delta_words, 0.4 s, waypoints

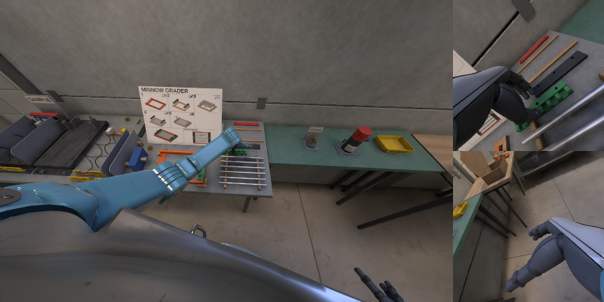R 437 588 -26, 6 49 87, 86 42 -29, 96, tips 15 -12 123, 21 106 124, 4 106 125. L 34 619 506, 0 100 3, -4 3 -100, 32, tips 15 -23 124, 24 -71 126, 7 -71 125. Base. Head 18 52. Camera 1510, 0 79 61, 100 0 0

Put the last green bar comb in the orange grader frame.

L down 8 near 1 tipnear 1 cw 1 tipright 1 open 1t500501500i500500500m500500500 B500500500 E499500
